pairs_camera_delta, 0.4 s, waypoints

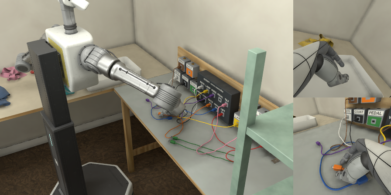R 96 96 1962, -53 52 67, 46 -48 75, 11, tips 16 32 134, 16 71 136, 7 47 80, -11 43 72. L -323 -282 2306, 84 26 47, 31 48 -82, 13, tips 15 -30 134, 16 -71 135, 7 -47 80, -11 -43 71. Base. Camera 1916, -4 -86 -52

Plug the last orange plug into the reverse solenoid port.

R: position x=-1 y=+1 z=+0 rotation rx=-0.1 ry=-0.7 rz=-0.2 grip=-1 thumb thumb_x=+0 thumb_y=+1 thumb_z=+0 index index_x=+0 index_y=-3 index_z=+0 middle middle_x=+0 middle_y=+0 middle_z=+0 ring ring_x=+0 ring_y=+0 ring_z=+0 | L: position x=+0 y=+0 z=-1 grip=+1 thumb thumb_x=+0 thumb_y=+0 thumb_z=+0 index index_x=+0 index_y=+1 index_z=+0 middle middle_x=-1 middle_y=+0 middle_z=+0 ring ring_x=+0 ring_y=+0 ring_z=-1 | base forward=+0 left=+0 turn_left=+0.0
